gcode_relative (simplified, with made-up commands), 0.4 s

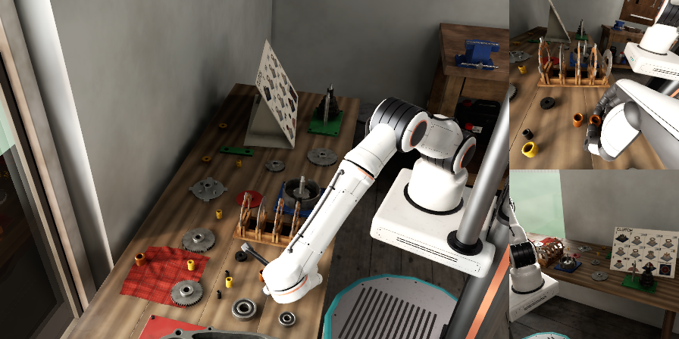R 344 451 1, 40 -8 -91, -18 -98 1, 10, tips 24 43 153, 25 86 155, 9 62 102, -14 57 91, -30 56 82. Base. Camera -31 1226 1008, 40 -70 -59, -86 -51 1

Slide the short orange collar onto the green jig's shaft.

G91 G1 X1.0 Y0.2 Z6.9 A0.0 B0.0 C0.0 S0.0
M100 (thumb) 1.0 4.9 -1.2
M100 (index) 0.6 -4.5 -1.4
M100 (middle) 0.2 0.1 -6.3
M100 (ring) -0.1 1.3 -5.4
M100 (little) 0.3 1.4 -3.8
